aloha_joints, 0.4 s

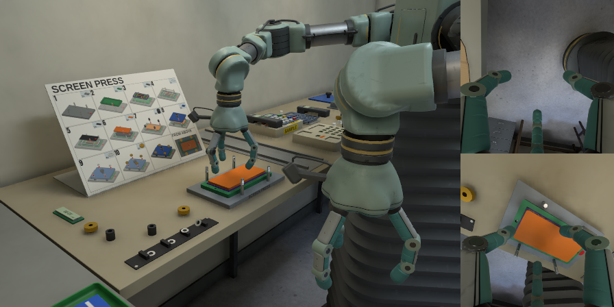R joints 85 4 -98 77 -122 96 -9, 513 48 879, 0 0 -100, -58 -81 0, 83, tips 0 -49 147, 43 25 147, -43 25 147. L joints 49 96 -61 118 -121 94 -82, 305 506 920, -1 1 -100, 20 -98 -1, 95, tips 0 55 146, 48 -28 146, -48 -27 147. Torso joints 376. Base. Camera 430 952 1229, 8 -94 -34, -100 -9 0
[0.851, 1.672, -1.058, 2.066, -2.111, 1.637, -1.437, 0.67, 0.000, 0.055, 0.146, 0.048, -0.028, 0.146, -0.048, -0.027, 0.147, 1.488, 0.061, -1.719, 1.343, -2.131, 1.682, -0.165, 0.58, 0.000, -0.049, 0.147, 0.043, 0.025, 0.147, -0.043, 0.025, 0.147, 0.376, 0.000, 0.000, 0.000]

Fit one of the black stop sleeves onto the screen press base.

[0.851, 1.672, -1.057, 2.067, -2.112, 1.639, -1.436, 0.67, 0.000, 0.056, 0.146, 0.048, -0.028, 0.146, -0.048, -0.027, 0.147, 1.531, 0.325, -1.715, 1.735, -2.152, 1.698, -0.039, 0.32, 0.000, -0.028, 0.147, 0.026, 0.015, 0.147, -0.026, 0.015, 0.147, 0.376, 0.000, 0.000, 0.000]
